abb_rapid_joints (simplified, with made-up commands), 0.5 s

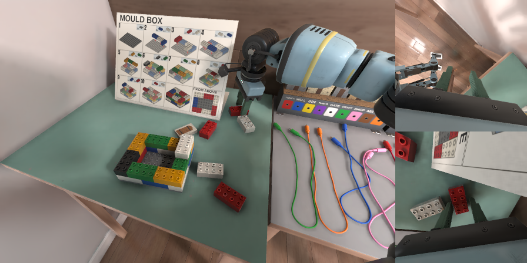R joints 129 34 -95 69 -89 84 -52, 664 -262 26, 13 0 -99, 99 -5 13, 40. L joints 138 80 -77 121 108 -113 -48, 378 400 151, 0 0 -100, 100 -5 0, 41. Torso joints 321. Base. Head -11 44. Camera 222 -16 374, 70 -14 -70, -20 -98 0
T_ROB_R: MoveAbsJ [128.6,34.2,-95.2,69.4,-89.0,84.0,-51.7], v10, fine, tool0;
T_ROB_R: g_MoveTo 39.6;
T_ROB_L: MoveAbsJ [137.9,80.4,-76.6,120.7,107.7,-112.7,-48.4], v10, fine, tool0;
T_ROB_L: g_MoveTo 40.9;
Set_torso [320.5];
Set_base [0.0,0.0,0.0];
Set_head [-11.3,44.3];

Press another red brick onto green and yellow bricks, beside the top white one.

T_ROB_R: MoveAbsJ [127.8,34.2,-95.3,69.5,-89.4,83.3,-51.7], v20, fine, tool0;
T_ROB_R: g_MoveTo 0.0;
